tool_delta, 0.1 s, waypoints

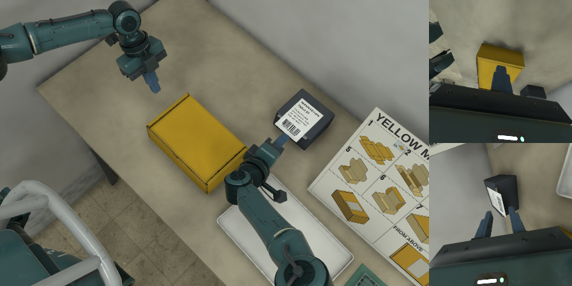R 197 967 447, 56 43 71, -30 90 -31, 35. L -125 928 584, 25 93 -27, 72 0 70, 0. Base. Camera 1072, 3 91 42, 100 -3 0

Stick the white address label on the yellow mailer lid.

R501497542499500502487 L500500500500500500500 B500500500
